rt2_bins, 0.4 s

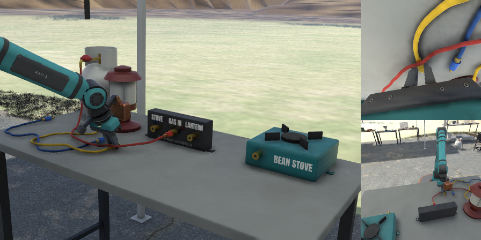R 584 -291 15, 42 -12 -90, 26 96 0, 16. Base. Camera -694 -1003 521, 91 33 -27, 35 -94 3

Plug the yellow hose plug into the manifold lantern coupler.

0 129 123 151 128 128 128 255 128 128 128
